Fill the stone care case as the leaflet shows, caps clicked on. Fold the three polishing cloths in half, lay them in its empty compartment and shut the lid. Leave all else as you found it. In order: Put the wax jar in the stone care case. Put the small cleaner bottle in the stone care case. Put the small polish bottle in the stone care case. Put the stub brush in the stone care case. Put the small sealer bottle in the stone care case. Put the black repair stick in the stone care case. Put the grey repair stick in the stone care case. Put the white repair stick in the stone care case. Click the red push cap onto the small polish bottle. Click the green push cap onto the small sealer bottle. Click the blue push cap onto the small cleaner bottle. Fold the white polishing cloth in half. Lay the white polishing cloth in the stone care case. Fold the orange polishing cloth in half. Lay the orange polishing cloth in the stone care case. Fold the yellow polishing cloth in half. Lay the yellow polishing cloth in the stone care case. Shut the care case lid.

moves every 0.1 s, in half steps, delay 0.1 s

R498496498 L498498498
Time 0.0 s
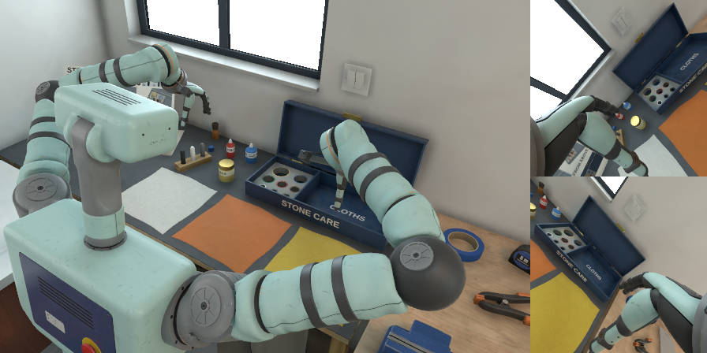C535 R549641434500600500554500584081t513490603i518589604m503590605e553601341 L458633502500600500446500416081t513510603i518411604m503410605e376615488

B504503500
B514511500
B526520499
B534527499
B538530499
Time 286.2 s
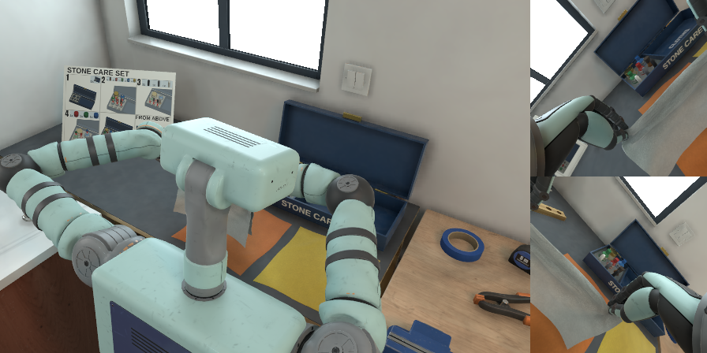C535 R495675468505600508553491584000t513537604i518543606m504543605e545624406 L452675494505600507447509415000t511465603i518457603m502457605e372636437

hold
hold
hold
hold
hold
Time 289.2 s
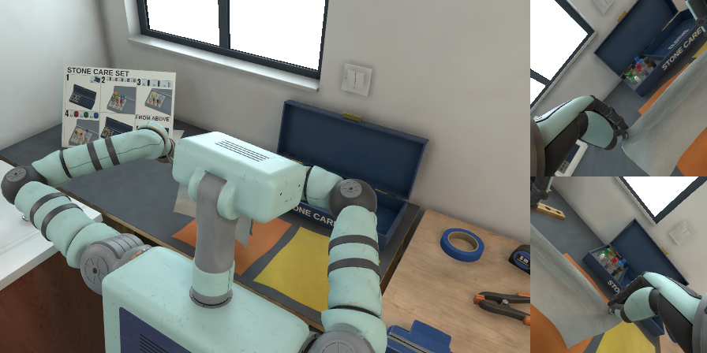C535 R495675467505600508553491584000t513537604i518543606m504543605e546628408 L452675494505600507447509415000t511465603i518457603m502457605e373649439

Re501512504 L499496496
L499498496
hold
hold
hold
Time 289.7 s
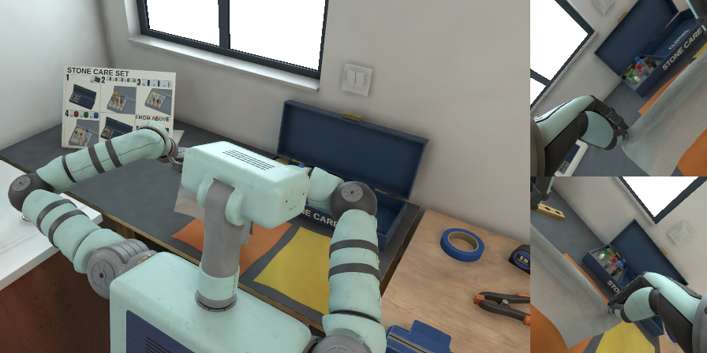C535 R495675467505600508553490584000t513537604i518543606m504543605e547629408 L453675494505600508447509415000t511465603i518457603m502457605e373651439

hold
hold
hold
hold
hold
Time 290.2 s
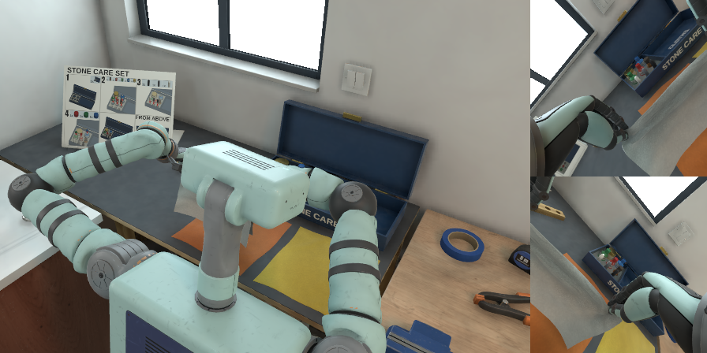C535 R495675467505600508553491584000t513537604i518543606m504543605e547629408 L453675494505600508447509415000t511465603i518457603m502457605e373651439

hold
hold
hold
hold
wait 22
Le501514506
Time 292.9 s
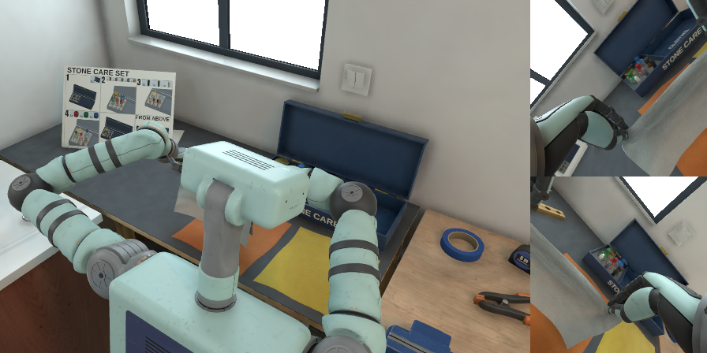C535 R495675467505600508553491584000t513537604i518543606m504543605e547629408 L453675494505600508447509415000t511465603i518457603m502457605e373651439

Le504530514
Le507544519
Le510552523
Le516558524
Le520562525
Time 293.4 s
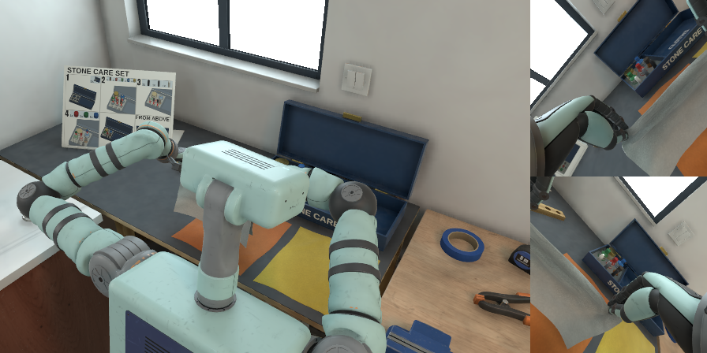C535 R495675467505600508553491584000t513537604i518543606m504543605e546629408 L452675494505600507447509415000t511465603i518457603m502457605e375663444

Le526562526
Le528552524
Lt507467479
hold
L499496496t507467479
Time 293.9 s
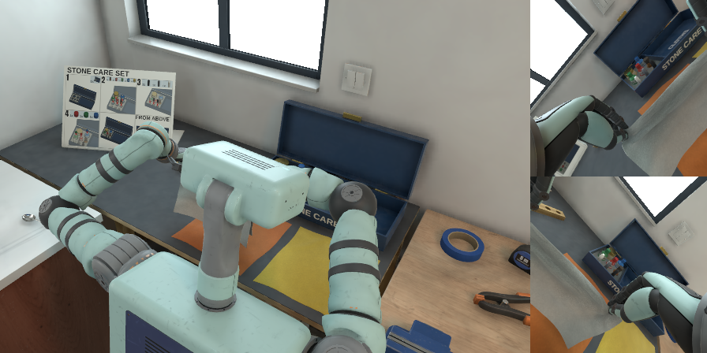C535 R495675467505600508553491584000t513537604i518543606m504543605e547629408 L453675494505600507447509415000t511464603i518456603m502457605e380673449

hold
hold
hold
hold
hold
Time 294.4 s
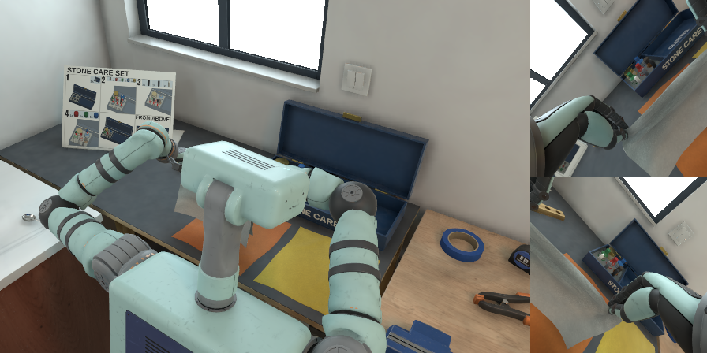C535 R495675467505600508553491584000t513537604i518543606m504543605e547629408 L453675494505600507447509415000t511464603i518456604m502457605e380673449

hold
hold
hold
Li498520489
hold
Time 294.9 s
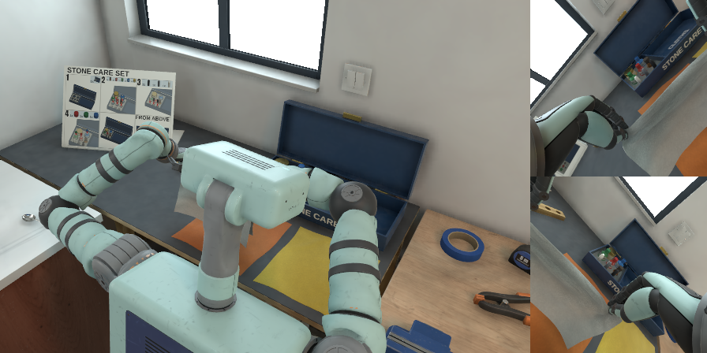C535 R495675467505600508553491584000t513537604i518543606m504543605e547629408 L453675494505600508447509415000t511464603i518456604m502457605e380673449

Lm503514492
Lt507467479
hold
hold
hold
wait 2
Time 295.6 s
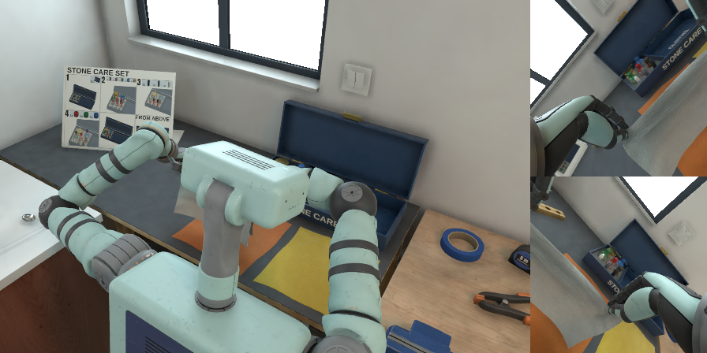C535 R495675467505600508553491584000t513537604i518543606m504543605e547629408 L453675494505600508447509415000t511464603i518456604m502458605e380673449

hold
hold
Lt507466478
hold
hold
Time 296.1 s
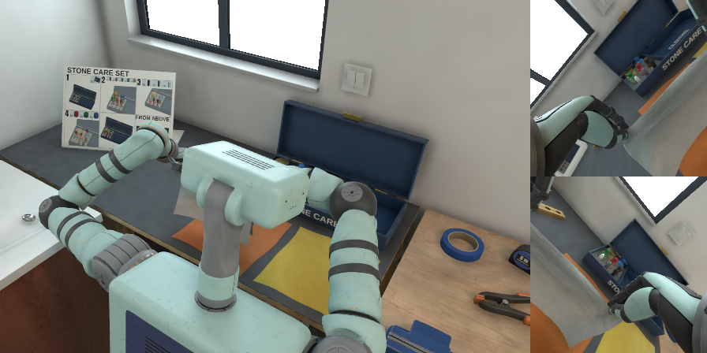C535 R495675467505600508553491584000t513537604i518543606m504543605e547629408 L453675494505600507447509415000t512463603i518456604m502458605e380673449

R513496494e507490495 L513496494i498521488
R527496490e519480489 L527496490m503514492
R544496483e537488488 L542494483
R555496479 L554494482e520468525
R560496481 L560494481
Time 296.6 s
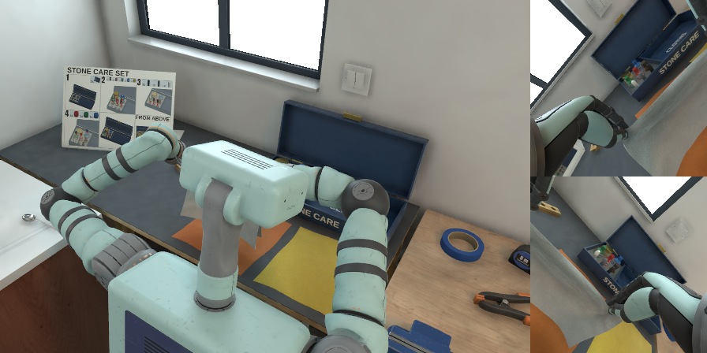C535 R504675465505600508553490584000t513537604i518543606m504543605e555626405 L461675491505600508448509415000t511463603i518455604m502458605e383666452

R560496483 L560496481i498522487
R558494481 L558494481e533472531
R555494479 L557494479e544488538
R558496481 L558494481e555502542
R560496481 L560494481
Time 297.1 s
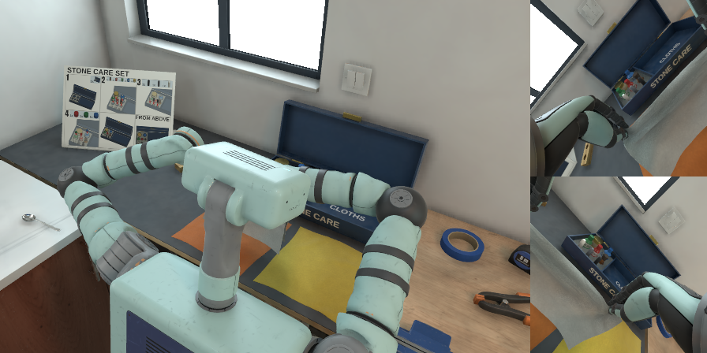C535 R520674460505600508553490584000t513537604i518543606m504543605e570625399 L477674487504600508448509415000t512463603i518455604m502458605e393659461

R558496481 L560496483502502498500
R558496483 L560496483
R558496485 L560496485
R558498485 L561496487
R561498487 L561496487
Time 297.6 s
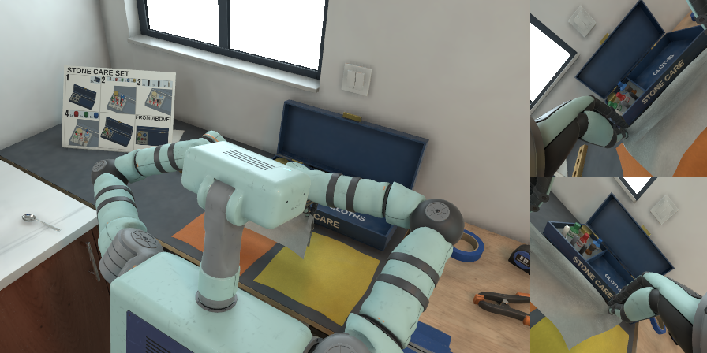C535 R536674456505600508553490584000t513537604i518543606m504543605e583626390 L494674483505600508447509416000t512463603i518455604m502459605e410659471

R561498489e545518467 L561498487
R559498489 L559498489
R559500491 L559498489e569512516
R559500491 L559498489
R559498491 L559498491
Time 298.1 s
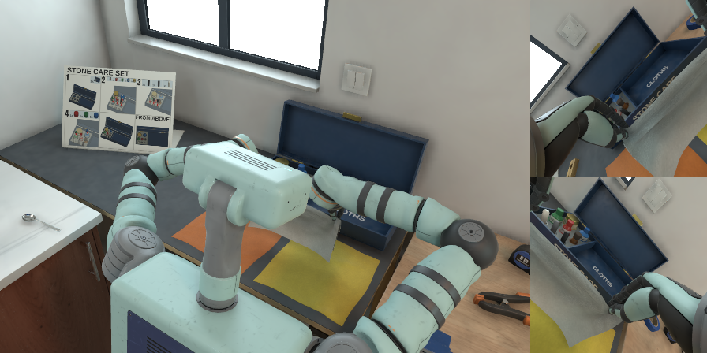C535 R553675454505600508553490584000t513537604i518543606m504543605e594630380 L510675481505600508447509416000t512463603i518455604m502459605e428660476

R558498493 L558498493
R556500497 L556500497
R551502504 L551502504
R547502513 L546504511m502513492
R542502522 L542502522
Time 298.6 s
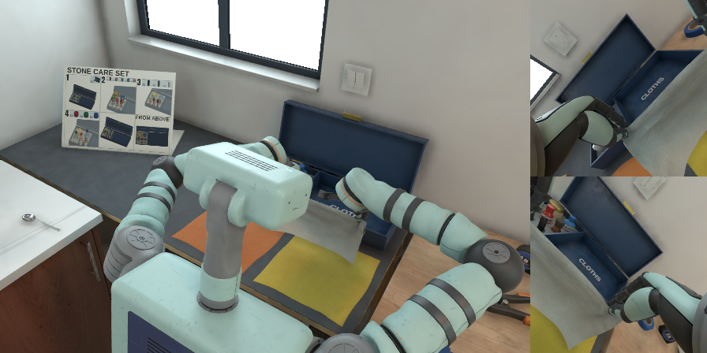C535 R568676455505600508553491584000t513537604i518543606m504543605e600633373 L526676482505600508447509416000t512462603i519454605m503459605e444661476

R539502528 L539502530e542524494
R536504537 L536504537e537526492
R533506543 L531506544i497524487e531522493
R529506546502500500500 L527508546
R527508546 L527510546t506468479
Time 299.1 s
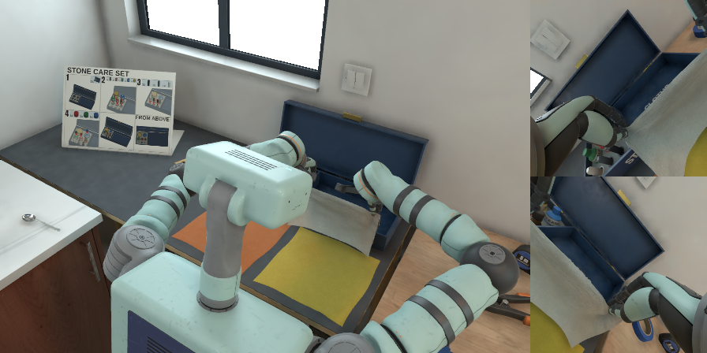C535 R579678466505600507553491584000t513537604i518543606m504543605e599636377 L536678493505600508447509416000t512462603i519454605m503459605e453666475

R527516544 L527514544
R525522541504500499500 L525520543504500497500
R522526539506500497500 L522528539506500497500
R522530537506500497500 L522532537506500497500i497524486
R517530532 L517530532506500497500m501514491
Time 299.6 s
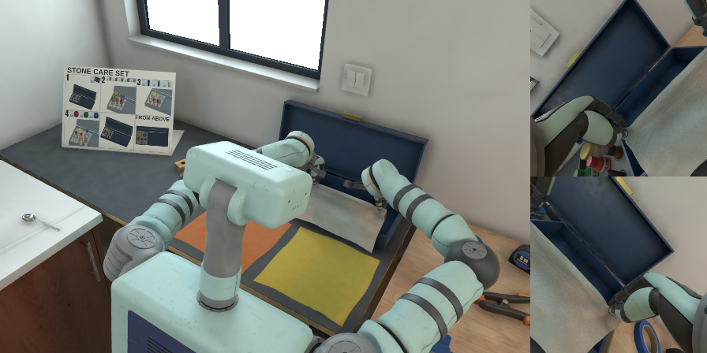C535 R586685479506599510553489584000t513537604i518543606m504543605e596643383 L544685505506599510447511416000t512461603i519454605m503459605e459670473

R514526524504500497500 L514526524
R511518517 L509518519504500497500
R505510509504500497500 L506510511
R503502504 L503504504502500498500
R500498500
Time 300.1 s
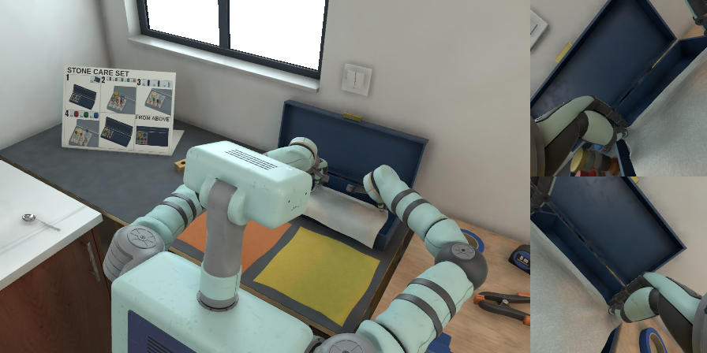C535 R589690483508599512553486584000t513537604i518543606m504543605e595647386 L547690510507599512447514416000t512461603i519454605m503459605e461672472

hold
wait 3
R496496499 L496498499
hold
hold
hold
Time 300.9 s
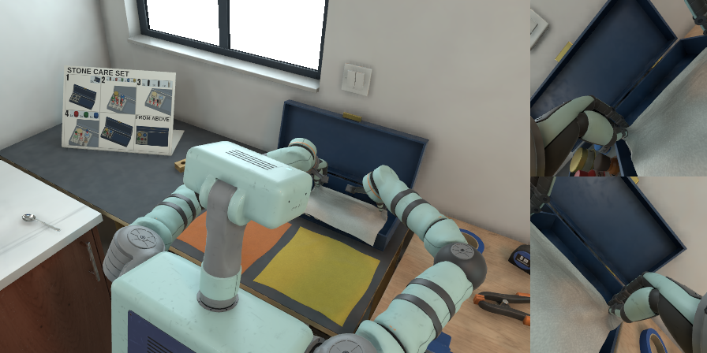C535 R589690484508599512553486584000t513537604i518543606m504543605e595647386 L546690510507599512447514416000t512461603i519454605m503459605e460672472

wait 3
R502504500 L500502500
R505512503 L503510504
R505520509 L505520509
R508526513 L508526513
R510528513 L508528515
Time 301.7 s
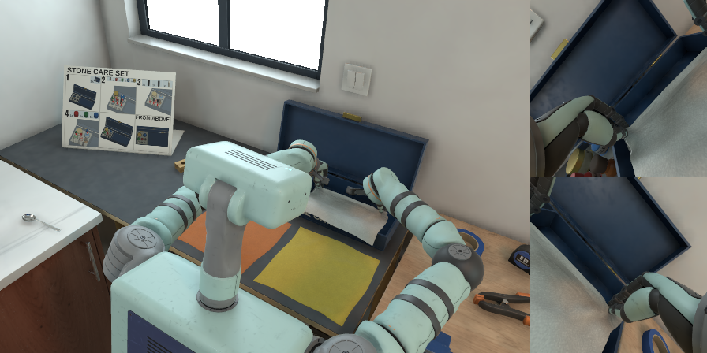C535 R590694485507599512553486584000t513537604i518543606m504543605e594650388 L548694512507599512447514416000t512461603i519454605m503459605e462674471

R510528513 L508526515
R510526515 L508524515
R511524517 L511522517
R513520520 L513520518
R514516522 L514516522
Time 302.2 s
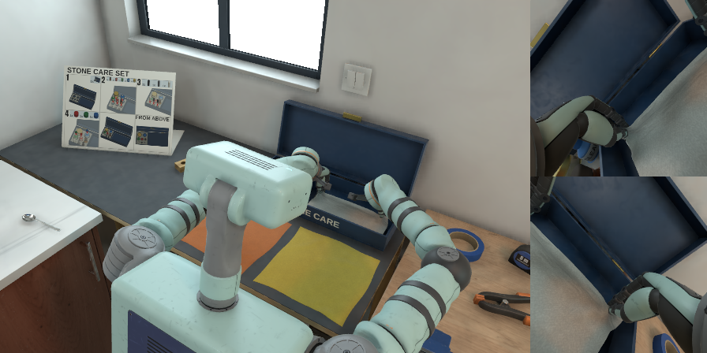C535 R593702491507599512553486584000t513537604i518543606m504543605e590656392 L551702517507599512447514416000t512461603i519454605m503459605e466676469

R514512522 L514514524
R516510524502502500500 L514512524
R514508522 L513508520
R511506519 L511504519
R508504513 L508502513
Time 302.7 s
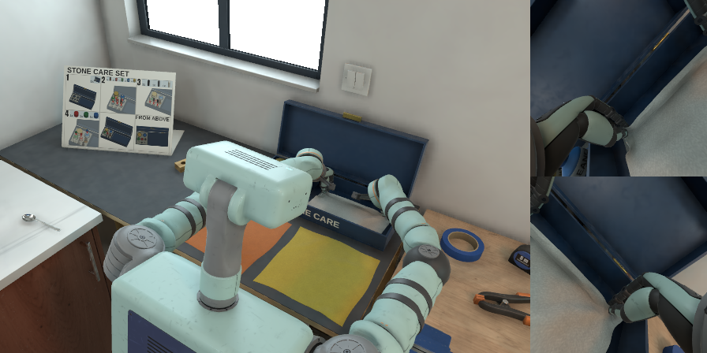C535 R598707498507599512553486584000t513537604i518543606m504543605e583660399 L556707524507599512447514416000t512461603i519454605m503459605e474673466

R505502505 L503500506
R502498500 L500500500
hold
R497496496
hold
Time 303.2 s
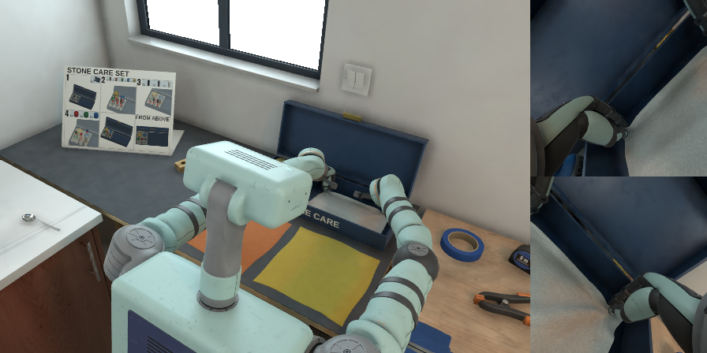C535 R599708500507599512553486583000t513537604i518543606m504543605e581661400 L557707526507599512447514416000t512461603i519454605m503459605e475673465

hold
hold
hold
R497496494
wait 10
Rt505531480i497476486m500489493 Lt505471482i497521488m501512493
Rt502514492i498490495m500498497 Lt503488493i498509495m500501497
Rt501493499i499509500m499509499 Lt501509500i499495499m500489499
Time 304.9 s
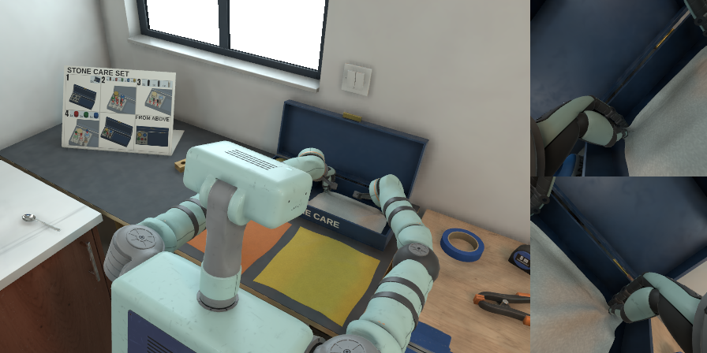C535 R599708500507599512553486583000t512537603i518544606m504544605e581661400 L557707526507599512447514416000t512461603i519453605m503458605e475673466

Rt500485501i500513500m499513500 Lt500517502i499490500m500485500
Rt501482502i500513499m499513501 Lt501519503i499489501m501485501
Rt500487502 Lt500514502i499490501m501489500
R499496496t500495501i500503500 Lt500505500m501491500
hold
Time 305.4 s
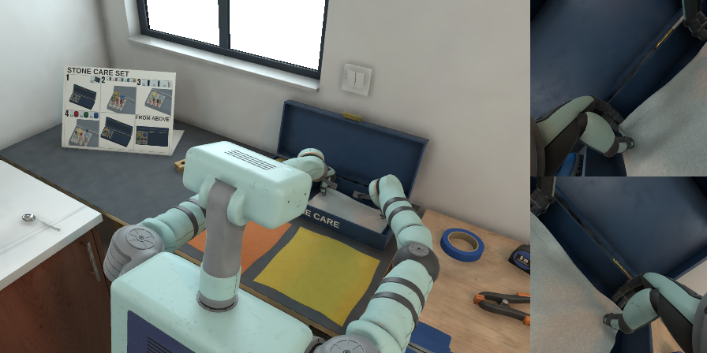C535 R599707499508599512553486583024t513521605i518558605m503556605e581661400 L556708526507599512447514416024t513479605i517441605m504445604e475673466

Rt500501500i500499500m500502500 Lt500499500i500501500m500493501
Li500503500m500493501
R500496498 L500494500t500495500i500502500m500497501
R500492498 L500490500t501489498i500505499m500501500
R497486496 L500484498t499500500i500501500m500500501
R497480494 L497478496t500503500
R497472492m500499500 L495470495
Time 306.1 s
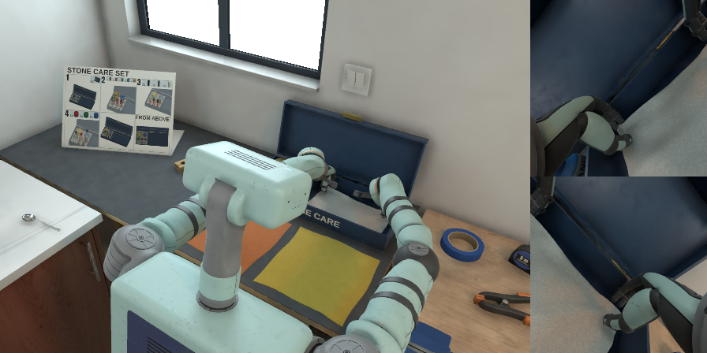C535 R599706499507599512553486583023t513522605i518557605m503558605e582659399 L557706526507599512447514416017t513473604i517444605m504444605e475672466

R495466491 L495464491
R494466489 L492466489
R492470489 L492472489
R495480491e500502500 L495480491
hold
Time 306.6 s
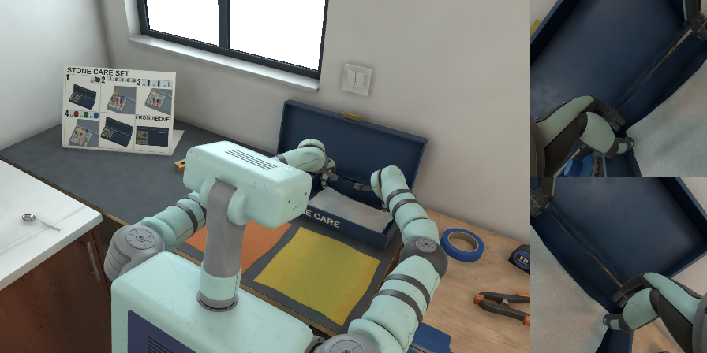C535 R598698498508599512553486583022t513522605i518557605m503557605e584656398 L556698525507599512447514416022t513478604i517443605m504443606e473670467

R499496496
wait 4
L497496496
hold
hold
R495502497502500498500t500502500 L497500496502500498500t500498500i500501500m500501500
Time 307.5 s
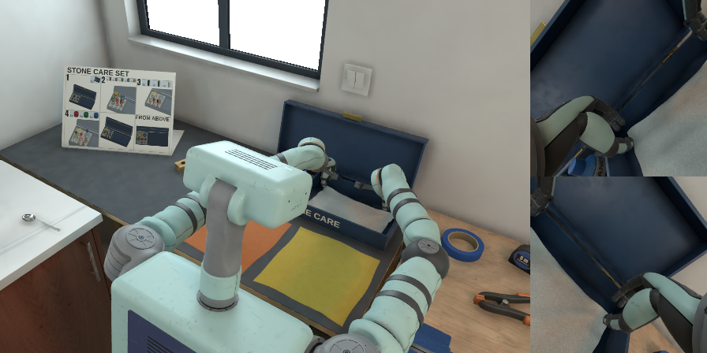C535 R598698498507599512553486583022t513522605i518557605m503557605e584656398 L556698525507599512447514416022t513478604i517443605m504443606e473670467

R493508497505500495500t501509498i500496499m500498499 L497506496505500495500t501491498i500506499m500504499
R493514497511498494500t500503500i500499500m500498500 L498514498511500492500t500496500i500505500m500505500
R493518495513498492500t500504500i500497500m500496500 L500520498513500492500t500497500i500504500m500505500
R493522495509500495500t500502501i500498501m500496501 L499522496509500495500t499500501i500503500m500505500
R493520497506500497500t500503500i500497500m500496500 L499522496505502495500t499498501i500503500
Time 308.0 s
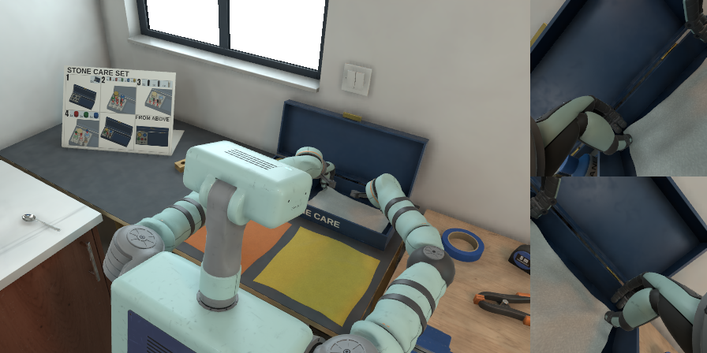C535 R597703498513597520552476582014t513527605i518554605m503553605e587659395 L556703525513597520448524418011t513473604i517449605m504449605e470675468

R495518497i500496500m500495500 L498516498t500498500m500501500
R498512498t500504498i500497499m500498499 L498512498t501490497i500506498m500504499
R500504498502500500500t501513495i500492497m500496498 Lt500498500i500501500m500501500
Rt500499500i500499500m501500500 L497498496t501493498i500504499m500502499
Rt500506498i500496499m500497499 Lt501488495i500507497m500504498
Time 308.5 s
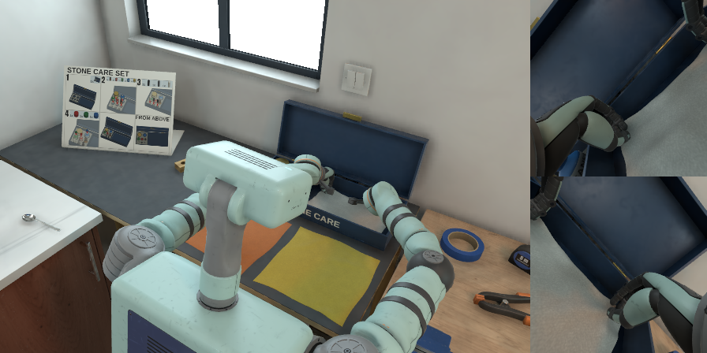C535 R597706498514597522551474582000t514536602i518547603m503548604e587661395 L556706525514597521448525418002t513467604i517453605m504453605e469677468

Rt501513494i499491496m500494498 Lt500503501i500499501m500499501
R497498496t503522488i499485493m500492496 Lt499506502
Rt502517492i499488495m500494498 L498498498
Rt500489504i500506502m500504502
R500500498t500491504i500504502m500503503 L500500498
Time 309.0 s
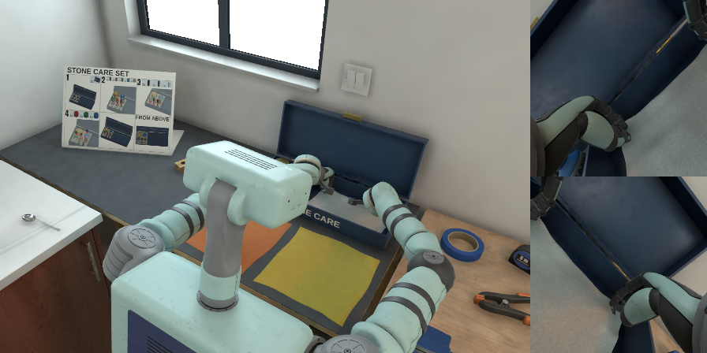C535 R597706498514597522551474582000t512540600i517546604m503544603e587661395 L556706525514597521448525418005t513469604i517452606m504452606e469677468

Rt500489504m500504502
R498500498 L497500496
R498500498
R499500496t501499500i500499500m500501500 L498498498
R499500496
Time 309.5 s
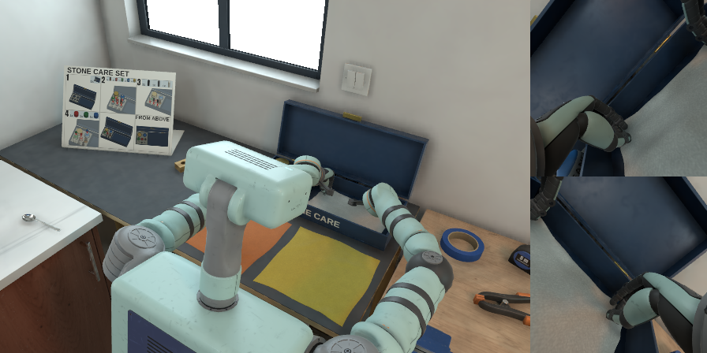C535 R597708498513597522551474582006t512530604i518549605m503548605e587662395 L556707525514597521448525418006t513470604i517452606m504452606e469678468

R500500500 L502498500
R503500504 L503498504
R505500505 L503496504
R503500506 L503496504
R503500504 L503496504
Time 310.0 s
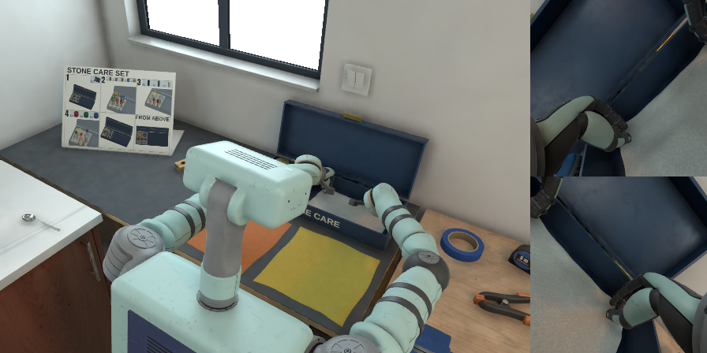C535 R598708500513597522551474582006t513530604i518548605m503549605e585663397 L557707527514597521448525418006t513470604i517452606m504452606e471677467

R503498504t500499501 L503498506
R503498504t499499501 L503500508
R503498506 L505500505
R503498506 L505500505
R505498505 L503500508m499496500
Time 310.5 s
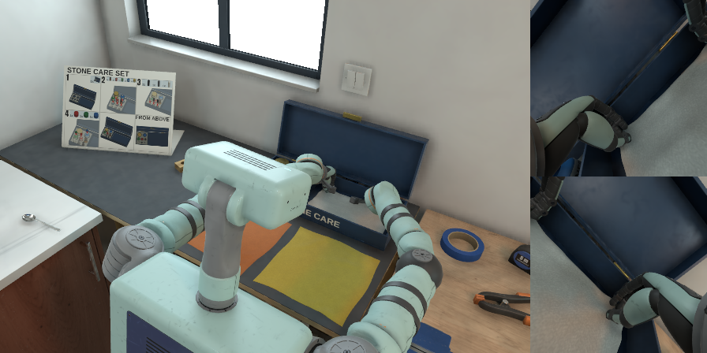C535 R599708502513597522551474582006t512530605i518548605m503549605e583663399 L558707529515597521448526418003t513470604i517452606m504456604e474675466

Lm499493501
Lm499490502
L501502504m499488503
L501502504498500502500m499487504
Rt501500499 Lm499486504
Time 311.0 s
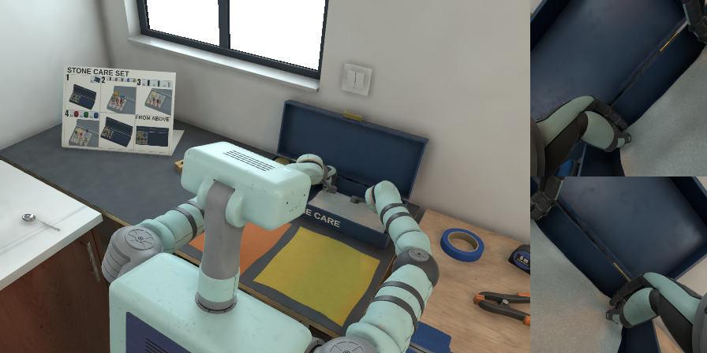C535 R599708502514597522551474582006t512530605i518548605m503549605e582664399 L559707529515596522448527419003t512470604i517452606m503457603e475675465

Lm500485504
Rt501500500 Lm500485504
L498498502m500486503
Lm500487503
Lm500488502
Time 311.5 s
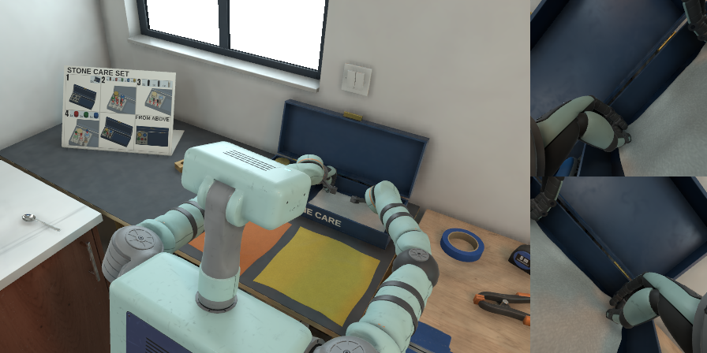C535 R599708502514597522551474582006t513531604i518548605m503549605e582664399 L559708529515596522448527419006t513470604i517452606m504451606e475675465

hold
Rt500499500
R500496498 L498496500
R499492496 L497490496
R497484494 L495482493m500491501
R492476489 L490476489m500495501
R489470483 L487470482m500499500
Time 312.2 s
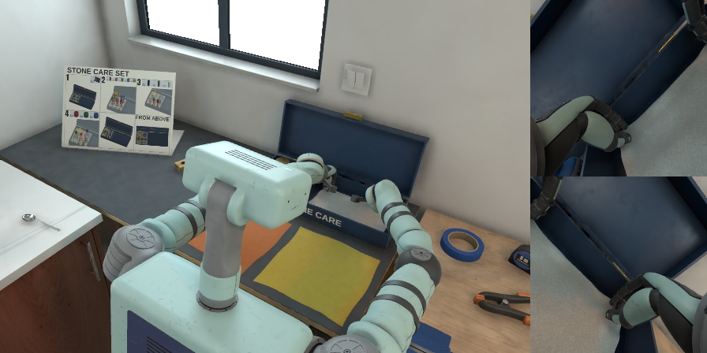C535 R599706502514597522551474582006t513530604i518548605m503549605e584661398 L559706529514597522448526418010t513470604i517452606m504443607e473675467

R486468478 L484470476m500506499
R486472476 L484474478m500509499
R492484485 L490486485m500508499
R497494494
L500498498m500502499
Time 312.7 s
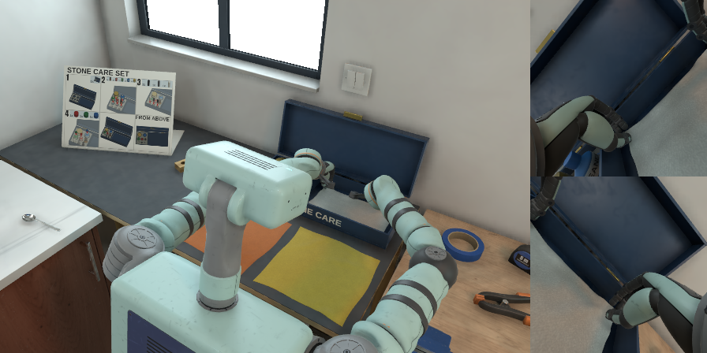C535 R597701498514597522551474582006t513530604i518548605m503549605e588658395 L556701524514597522448526418007t513470604i517452606m504450606e468676468

hold
hold
R497502496 L493502493
R497510496 L488508490
R497520496 L488516488502498500500
